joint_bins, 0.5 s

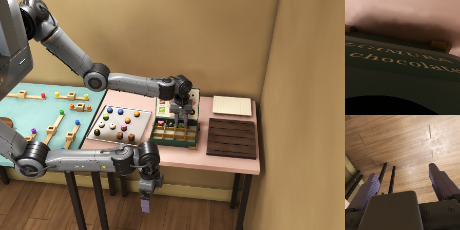R joints 29 -8 -12 66 -9 -96 23, 575 -96 81, 0 0 -100, 0 -100 0, 94. L joints 34 4 11 52 33 -85 51, 583 386 36, 0 0 -100, 100 9 0, 29. Torso joints 543. Base. Camera 844 -916 1131, -18 76 -62, 97 23 0

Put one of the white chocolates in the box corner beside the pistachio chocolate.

127 128 128 129 128 128 128 255 108 135 109 173 145 95 124 80 128 128 128 128
